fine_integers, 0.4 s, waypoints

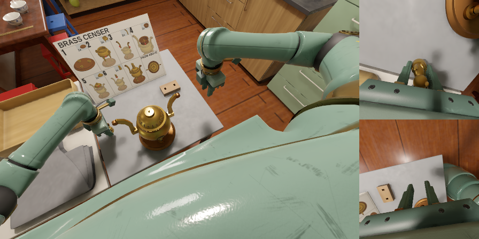R 365 -290 188, 0 -9 -100, -100 -2 0, 28. L 452 145 59, 0 -1 -100, -99 -12 0, 35. Base. Camera 96 -28 656, 39 -20 -90, -45 -89 0
36547,-28995,18808,21971,-21486,951,2788,45207,14521,5936,23416,-20857,102,3528,0,0,0

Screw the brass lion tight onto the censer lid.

36542,-29004,18801,21970,-21485,952,2788,45285,7962,13033,27687,-14685,23,2535,2,-3,0
